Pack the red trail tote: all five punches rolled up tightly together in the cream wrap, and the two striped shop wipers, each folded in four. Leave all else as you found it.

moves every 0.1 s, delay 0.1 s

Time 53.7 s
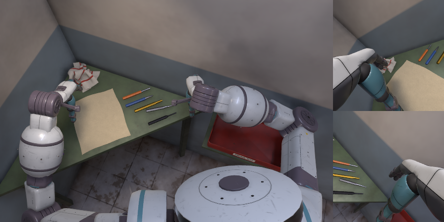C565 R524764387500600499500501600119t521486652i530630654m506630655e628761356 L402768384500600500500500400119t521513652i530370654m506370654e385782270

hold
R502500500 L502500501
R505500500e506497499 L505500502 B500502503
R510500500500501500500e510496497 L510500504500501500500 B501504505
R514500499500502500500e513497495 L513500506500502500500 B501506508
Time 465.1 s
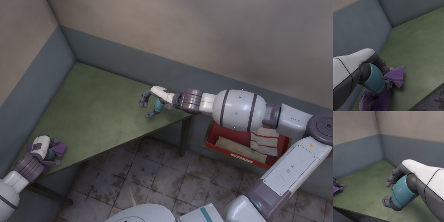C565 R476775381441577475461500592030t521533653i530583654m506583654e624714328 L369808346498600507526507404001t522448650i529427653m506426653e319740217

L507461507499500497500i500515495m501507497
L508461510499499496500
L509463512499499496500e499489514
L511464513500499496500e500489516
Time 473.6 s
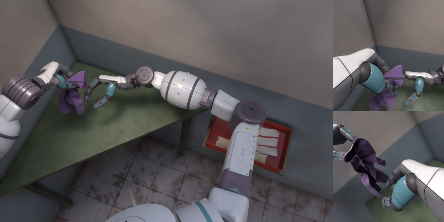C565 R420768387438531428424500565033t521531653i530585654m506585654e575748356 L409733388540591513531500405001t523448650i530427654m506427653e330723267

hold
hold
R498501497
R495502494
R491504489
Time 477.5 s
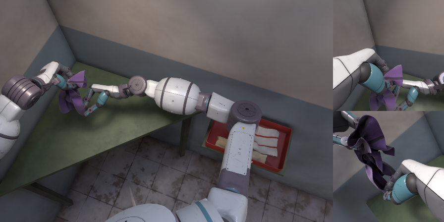C565 R412771378438531428424501565000t521545654i530563655m504563656e572749357 L409733388540591513531500405001t523448650i530427654m506427653e330723267

hold
Rm503488493
hold
hold
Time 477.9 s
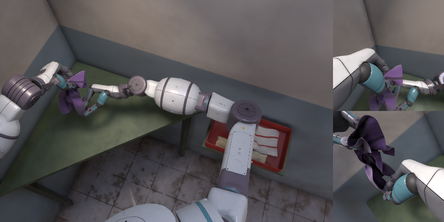C565 R412771378438531428424501565000t522545654i531563655m505563656e572749357 L409733388540591513531500405001t523448650i530427654m506427653e330723267

hold
R504499502501501500500
R509497503501503499500
R515494505502506499500e518483498
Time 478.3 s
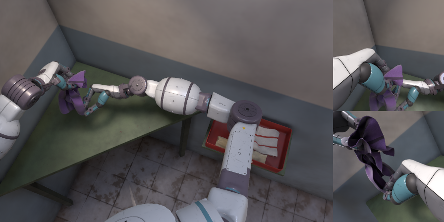C565 R413771378437532429425500566000t522545654i531563655m507564656e573749357 L409733388540591513531500405001t523448650i530427654m506427653e330723267

R518492506503507498500
R520492508503507497500
R519492508503507497500
R519492508503508497500
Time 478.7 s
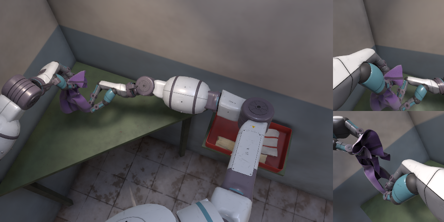C565 R420769381432536436432500573000t522545654i531563655m507564656e581741356 L409733388540591513531500405001t523448650i530427654m506427653e330723267

R519492507503507497500 Li499515495
R518489507503506496500 Lt500494497i499507497m500500499
R516487506503504495500 Lt499514502i500492500m500489501
R514483506504503494500 Lt499527503i500481501m500485501
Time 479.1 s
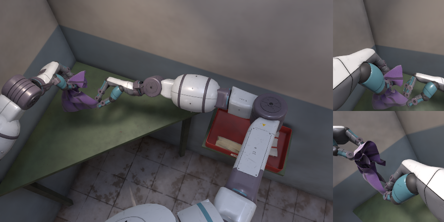C565 R428765385428542445440500580000t522545654i531563655m507564656e589731354 L409733388540591513531500405002t523449650i530427653m506425653e330723267

R513483507504503494500e509458499 Lt499528503i500479501m500484501
R512481507505502494500 Lt499517501i500488500m500490500
R513482506505502493500 Li500496500m500495500
R514482506505502493500
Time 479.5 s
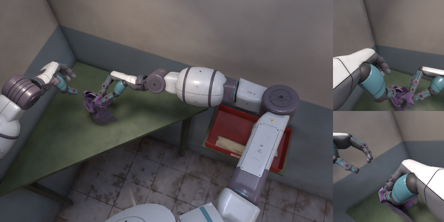C565 R433758388430551451443500582000t522545654i531563655m507564656e593715354 L409733388540591513531500405049t521477653i530407654m506408654e330723267

R513481506504502493500 L500500499
R511482505504501493500 L497500497
R508481505505501493500 L493500495500500499500
R505482504505502492500e498466496 L488500493e497502493
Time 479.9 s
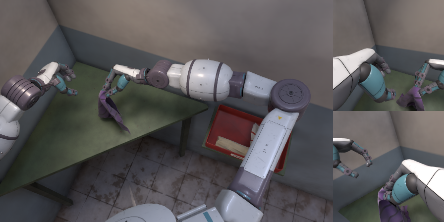C565 R439750391434562457445500584000t522545654i531563655m507564656e596699351 L408733387540590513531500405050t521478653i530406654m506407654e330723266

R502480503504502492500e494464497 L484501490500500498500e492501484
R500480502504501492500 L483500488501500498500
R500481502505501492500 L482500487501500498500
R500481502505502493500 L484500488
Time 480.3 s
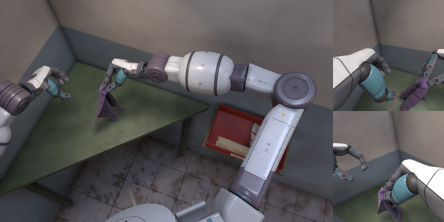C565 R440744392439570462447500585000t522545654i531563655m507564656e594689350 L402733383542590514531500405050t521478653i530406654m506407654e327724260

R501481503504502493500 L484500489500500498500
R501481503504502492500e494475496 L485502490500500498500
R500481503504502492500 L487505490501500497500t500499500i500501500m500501500
R498480502505502492500e491483499 L491510491502500496500
